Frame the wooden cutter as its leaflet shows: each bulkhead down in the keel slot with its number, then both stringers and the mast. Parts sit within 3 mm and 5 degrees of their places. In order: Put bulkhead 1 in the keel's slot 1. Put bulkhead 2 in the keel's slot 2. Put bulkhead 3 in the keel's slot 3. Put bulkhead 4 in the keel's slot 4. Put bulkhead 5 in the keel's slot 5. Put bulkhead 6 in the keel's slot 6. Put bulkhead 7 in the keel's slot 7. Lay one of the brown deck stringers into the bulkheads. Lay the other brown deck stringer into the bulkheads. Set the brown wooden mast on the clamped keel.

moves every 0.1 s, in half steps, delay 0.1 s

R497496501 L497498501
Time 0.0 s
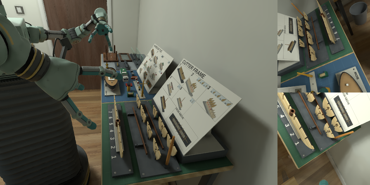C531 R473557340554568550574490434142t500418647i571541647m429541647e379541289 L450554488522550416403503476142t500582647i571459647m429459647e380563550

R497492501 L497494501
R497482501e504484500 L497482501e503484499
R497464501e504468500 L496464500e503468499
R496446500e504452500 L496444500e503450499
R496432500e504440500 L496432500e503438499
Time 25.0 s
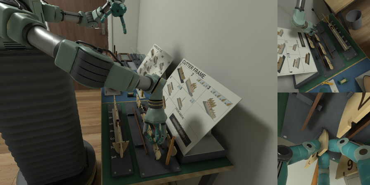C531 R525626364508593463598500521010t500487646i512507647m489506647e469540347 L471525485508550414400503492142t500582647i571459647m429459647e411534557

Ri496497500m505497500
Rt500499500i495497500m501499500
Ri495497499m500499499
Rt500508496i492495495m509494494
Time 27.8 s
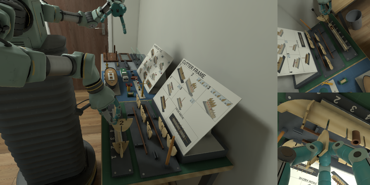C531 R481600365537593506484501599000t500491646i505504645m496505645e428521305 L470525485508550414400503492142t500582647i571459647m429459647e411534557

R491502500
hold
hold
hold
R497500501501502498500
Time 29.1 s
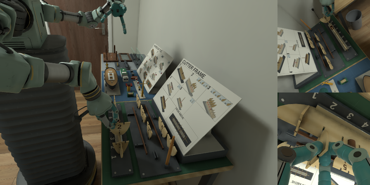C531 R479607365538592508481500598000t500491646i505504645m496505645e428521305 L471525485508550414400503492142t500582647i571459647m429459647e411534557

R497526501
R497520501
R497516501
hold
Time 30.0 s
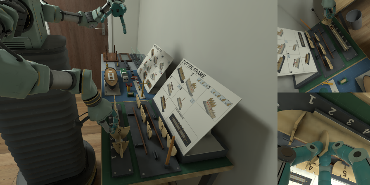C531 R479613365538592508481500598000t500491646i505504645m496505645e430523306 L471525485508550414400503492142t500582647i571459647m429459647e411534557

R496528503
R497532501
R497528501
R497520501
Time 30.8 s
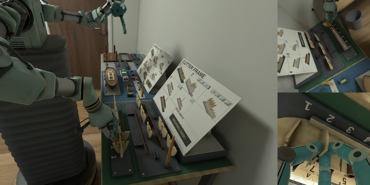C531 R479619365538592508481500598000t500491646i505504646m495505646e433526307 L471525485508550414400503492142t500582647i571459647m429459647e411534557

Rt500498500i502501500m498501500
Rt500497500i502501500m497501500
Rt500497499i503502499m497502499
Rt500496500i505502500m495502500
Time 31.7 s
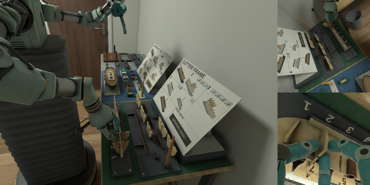C531 R479620366538592508481500598015t500484646i513508646m487508647e433526308 L471525485508550414400503492142t500582647i571459647m429459647e411534557

hold
R497480501
R498462504500502500500
R503438517500508500500
R508428539500520500500t500496500i504502500m496502500
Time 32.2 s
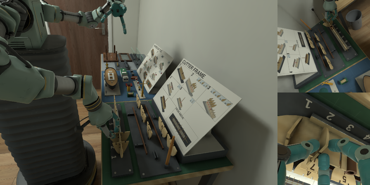C531 R479617366538592508481500598015t500484646i513508646m486508647e432525307 L471525485508550414400503492142t500582647i571459647m429459647e411534557

R521440578500538500500e579520548
R532462616499556502500t500496500e635544594
R542480646499572502500e675556641
R550490662499580502500e684552679
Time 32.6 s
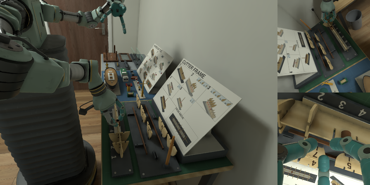C531 R483609377538592500501499600023t500480646i517509646m483510646e440527312 L470525485508550414400503492142t500582647i571459647m429459647e411534557

R551494670500586500500e673538707
R550494671500586500500
R550494671500588500500
R548494671500588500500
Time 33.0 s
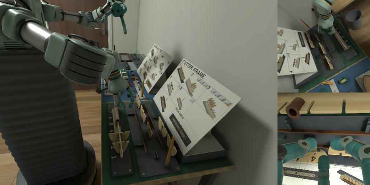C531 R491609402533593484544500590024t500480646i517510646m483510647e467534340 L471525485508550414400503492142t500582647i571459647m429459647e411534557

R549494673502588501500
R550498671502586501500
R547510663502582501500
R545528654502578501500
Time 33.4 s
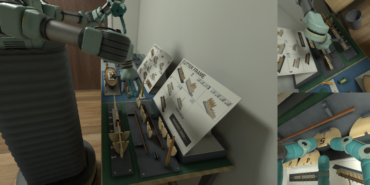C531 R499609428522593471580500560024t500480646i517510646m483510647e480533374 L471525485508550414400503492142t500582647i571459647m429459647e411534557

R537540632502568501500
R531546607503556499500
R521538574503540499500
R512524541
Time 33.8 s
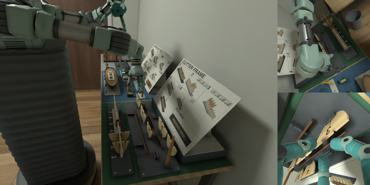C531 R505614449509593465596501527024t500480646i517510646m483510647e479536403 L471525485508550414400503492142t500582647i571459647m429459647e411534557

hold
hold
hold
hold
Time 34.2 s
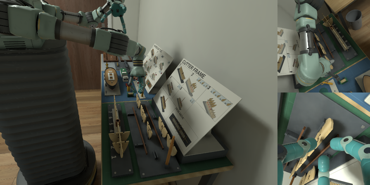C531 R506617453507593465598500521024t500480646i517510646m483510647e477539411 L470525485508550414400503492142t500582647i571459647m429459647e411534557

hold
R496498498
R496500498
R497506496
R497516496
R497526496
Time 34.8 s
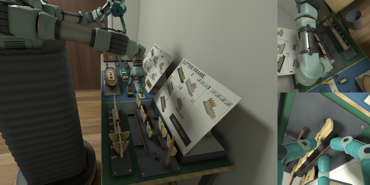C531 R506617453507593465598500521024t500480646i517510646m483510647e477539411 L471525485508550414400503492142t500582647i571459647m429459647e411534557

R496536498
R499536497
R499534497t500504500i497498500m504498500
R499522497t500505500i496498500
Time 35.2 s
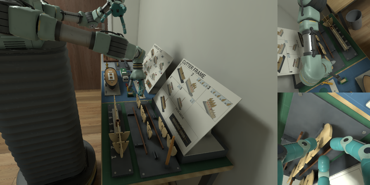C531 R506622453507593465598500521024t500480646i517510646m483510647e476542412 L471525485508550414400503492142t500582647i571459647m429459647e411534557

Ri496498500m504497500
Rt500505500i496498500m504497500
Rt500505500i496498500m504497500
Rt500505500i496498500m505498500
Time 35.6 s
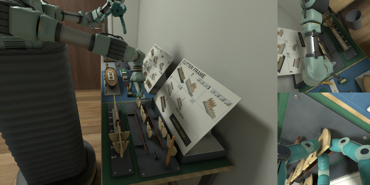C531 R506626453507593465598500521014t500485646i513508647m487507647e475545413 L471525485508550414400503492142t500582647i571459647m429459647e411534557

Rt500505500i496497500m505498500
Rt500499500i496497500m501500500
Rt500506497i493495496m507495496
Rt500517490i480488485m520487485
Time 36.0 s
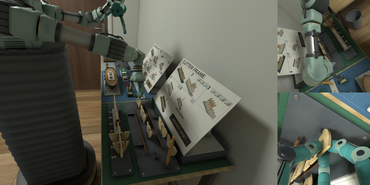C531 R506626453507593465598500521007t500489647i510506647m491506647e475545413 L470525485508550414400503492142t500582647i571459647m429459647e411534557

R497498496t500528481i471483473m530481472
Rt500529479i471482472m529481471
R497494496t500528480i471482471m530481471
R498480499
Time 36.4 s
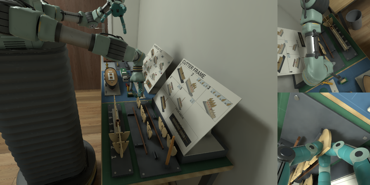C531 R506626452507593465598500521000t500491645i505505644m495505644e475545412 L471525485508550414400503492142t500582647i571459647m429459647e411534557

R497458496500498500500t500527481
R496426494500490500500
R492398485500478500500
R481384460500460500500
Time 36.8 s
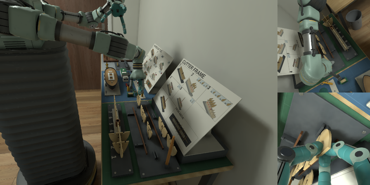C531 R506619452508593465597500523000t500491645i505505644m495505644e476542411 L471525485508550414400503492142t500582647i571459647m429459647e411534557

R469386430500446500500
R457404398500434500500
R446430371500424500500
R439458352499418502500e493490318
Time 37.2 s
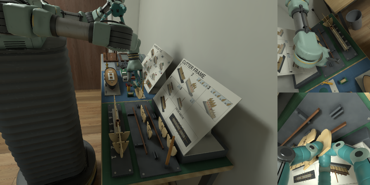C531 R502603443518593469587499550000t500491645i505505644m495505644e481530396 L470525485508550414400503492142t500582647i571459647m429459647e411534557

R436478344497414501500e473512302
R433492341497414501500
R435496342498414499500
R432498342500416500500
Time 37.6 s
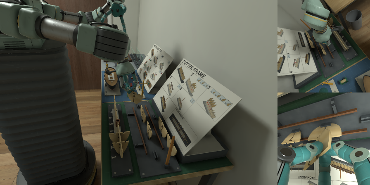C531 R493599419530593480556500583000t500491645i505505644m495505644e479529366 L471525485508550414400503492142t500582647i571459647m429459647e411534557

R434496343500416500500
R434496343500414500500
R436496344498414499500
R443500363498422499500
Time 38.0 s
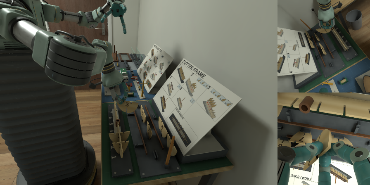C531 R484600395535594496514499599000t500491645i505505644m495505644e462531333 L471525485508550414400503492142t500582647i571459647m429459647e411534557

R454506390498438499500
R468510427498458499500
R483508461498476499500
hold
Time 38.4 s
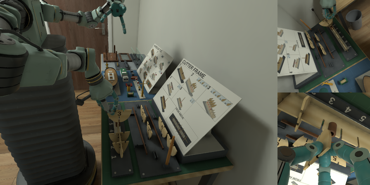C531 R477601378535593507482500598000t500491645i505505644m495505644e439525311 L470525484508550414400503492142t500582647i571459647m429459647e411534557

R497500496500496500500
hold
hold
hold
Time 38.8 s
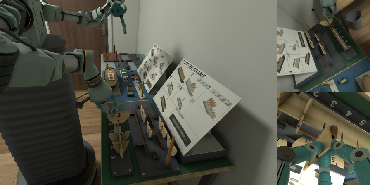C531 R477601377535593508479500598000t500491645i505505644m495505644e436524309 L471525485508550414400503492142t500582647i571459647m429459647e411534557

R493500501501500498500
R493504501500500496500
R493510501
R495514502500500496500
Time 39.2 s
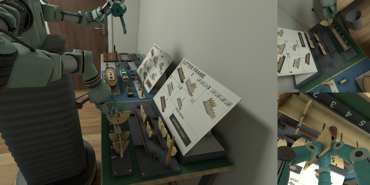C531 R476602377536593508479500598000t500491645i505505644m495505644e436524309 L471525485508550414400503492142t500582647i571459647m429459647e411534557

R496520503
R497528501
R497532501
R497534501
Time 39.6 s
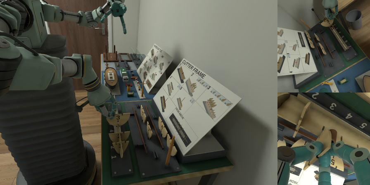C531 R476606377537593508479500598000t500491645i505505644m495505644e436526309 L471525485508550414400503492142t500582647i571459647m429459647e411534557

R497530501
R497526501
R497520501
R497516501
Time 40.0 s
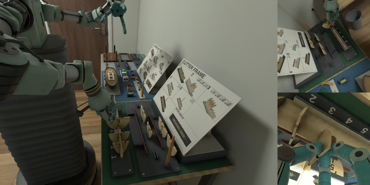C531 R476611377537593508479500598000t500491645i505505644m495505644e438528310 L471525485508550414400503492142t500582647i571459647m429459647e411534557

hold
R497504501
hold
hold
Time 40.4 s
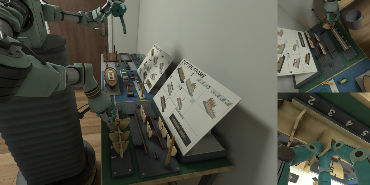C531 R476613377537592508479500598000t500491645i505505644m495505644e438529311 L471525485508550414400503492142t500582647i571459647m429459647e411534557

hold
R497506501
R497516501
R497526501
R497532501
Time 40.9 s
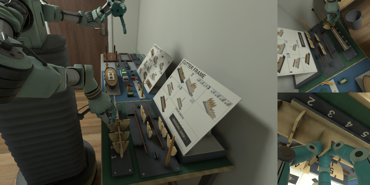C531 R476614377537592508479500598000t500491645i505505644m495505644e439529311 L471525485508550414400503492142t500582647i571459647m429459647e411534557

R497528501
R497522501
R497512501
R497506501t500521487i477485481m524485480
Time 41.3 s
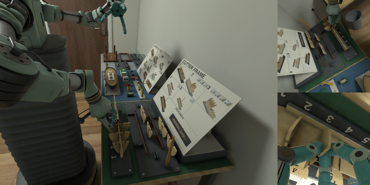C531 R476619377537593508479500598000t500491645i505505644m495505644e440531312 L471525485508550414400503492142t500582647i571459647m429459647e411534557

Rt500508496i491494494m509494494
R496498503t500499500i501500500m499500500
Rt500498500i502501500m498501500
Rt500497500i502501500m497501500
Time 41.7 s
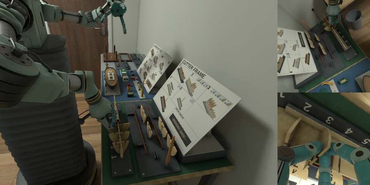C531 R476619378537592508479500598003t500489646i506506645m494506645e440532313 L471525485508550414400503492142t500582647i571459647m429459647e411534557

Rt500498499i502501499m498501499
hold
Rt500499500m499501500
Ri502501501m498501501
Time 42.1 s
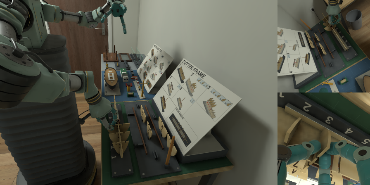C531 R476620378537593508479500598007t500487645i508507644m492507644e440532313 L471525485508550414400503492142t500582647i571459647m429459647e411534557

Rt500498501i504501502m496501502
Ri505501502m496501502
Rt500498501m496501502
Rm497501501
Rt500499500
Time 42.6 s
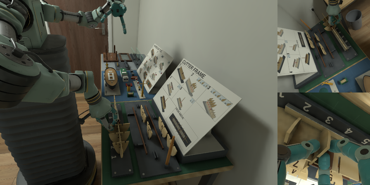C531 R476620378537592508479500598013t500485646i512508646m488507646e440532313 L471525485508550414400503492142t500582647i571459647m429459647e411534557

Rm497501501
R499496502
R499480502m497501501
R501462503m497502501
R508440506500508500500m497502501
R522428510501520503500t500496500i504502501m497502500
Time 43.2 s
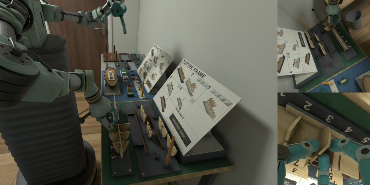C531 R476618378537592508479500598016t500484646i513508646m486508647e440531312 L471525485508550414400503492142t500582647i571459647m429459647e411534557

R548440520501540503500
R577460529503560504500e572510554
R599482538503576504500
R611492541503584504500
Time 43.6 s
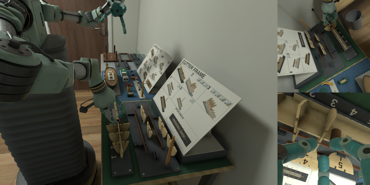C531 R482609380537593503495499600023t500480646i517509647m483510647e443530314 L470525485508550414400503492142t500582647i571459647m429459647e411534557

R615494543502586505500
R613494542502588505500
R613494542503588504500
R611494541503588504500
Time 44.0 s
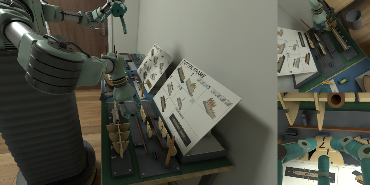C531 R500608385532594488539498592024t500480646i517510647m483510647e458533329 L471525485508550414400503492142t500582647i571459647m429459647e411534557

R614496540503588504500
R614498540503586504500
R610514538503584504500
R606530538501580503500
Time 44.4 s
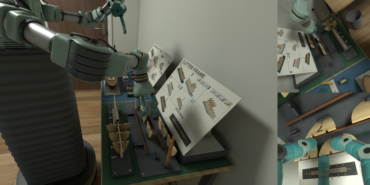C531 R518609391521595477577499564024t500480646i517510647m483510647e470534346 L471525485508550414400503492142t500582647i571459647m429459647e411534557

R589542531502568501500
R570546524502554501500
R544536514500536500500
R522522506500520500500
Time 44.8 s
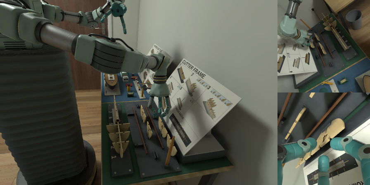C531 R533614397508596472596500529024t500480646i517510647m483510647e477538367 L471525485508550414400503492142t500582647i571459647m429459647e411534557

hold
hold
hold
hold
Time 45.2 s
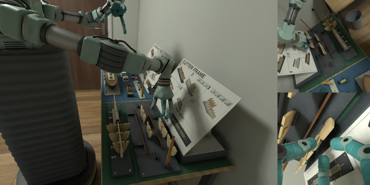C531 R536617397505596471598501521024t500480646i517510647m483510647e478540373 L471525485508550414400503492142t500582647i571459647m429459647e411534557

hold
hold
R496504500
R496514498
R496526498
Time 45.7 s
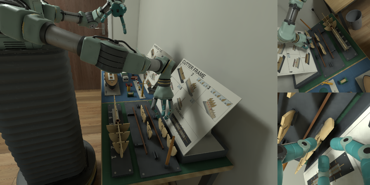C531 R536618397506596471598501521024t500480646i517510647m483510647e478540373 L471525485508550414400503492142t500582647i571459647m429459647e411534557

R498534499
R497536501
R497534501t500504500i496498500m504498500
R496522500i495497500
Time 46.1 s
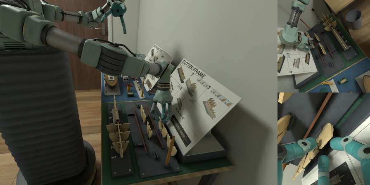C531 R536623397505596471598501521024t500480646i517510647m483510647e478543375 L471525485508550414400503492142t500582647i571459647m429459647e411534557

R496510500t500504500m505497500
Rt500504500i495497500m505497500
Rt500504500i495497500m505497500
Rt500504501i495497500m505497500
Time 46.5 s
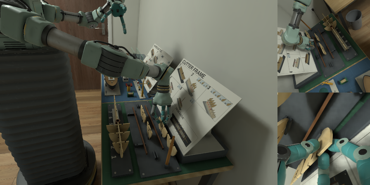C531 R536626397506596471598501521012t500485646i512507647m488507647e477545376 L471525485508550414400503492142t500582647i571459647m429459647e411534557

Rt500504500i495497499m505497499
Rt500501500i495497500m505497500
Rt500506497i493496496m507496496
Rt500518490i480488485m519488486
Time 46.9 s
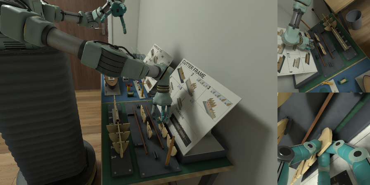C531 R536626397506596471598501521004t500487647i507505648m492505647e477545376 L471525485508550414400503492142t500582647i571459647m429459647e411534557

Rt500528481i470482471m530482471
Rt500529480i468481467m532481468
R496494500i468481468
R496478500
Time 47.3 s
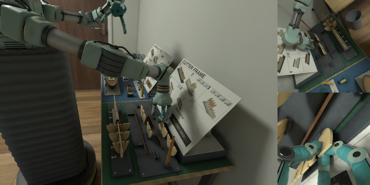C531 R536626397506596471598501521000t500490646i505504645m495504645e477545376 L471525485508550414400503492142t500582647i571459647m429459647e411534557

R494458499501498498500
R483424499501490498500
R467398495500478500500e502436435
R442384493500460500500e494428409
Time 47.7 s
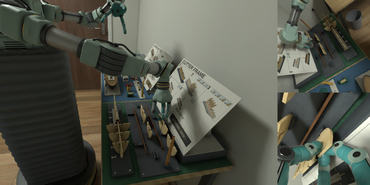C531 R535619397507596472597500523000t500490646i505504645m495504645e478543373 L471525485508550414400503492142t500582647i571459647m429459647e411534557

R419384489500446500500
R400404486499432502500
R388428485499424502500
R381458484499418502500
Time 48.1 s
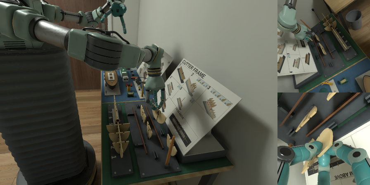C531 R524603396515596475587499549000t500490646i505504645m495504645e475531356 L471525485508550414400503492142t500582647i571459647m429459647e411534557

R378478483499414502500
R377490484499414502500
R377496484499414502500
R377496484500414500500
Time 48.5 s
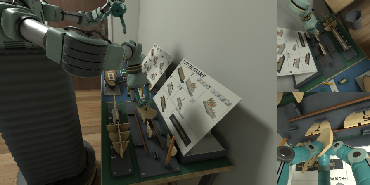C531 R506599393524596483556500583000t500490646i505504645m495504645e468529340 L471525485508550414400503492142t500582647i571459647m429459647e411534557

R377498484500414500500
R379496485500414500500
R381496486499414502500
R393502488499424502500
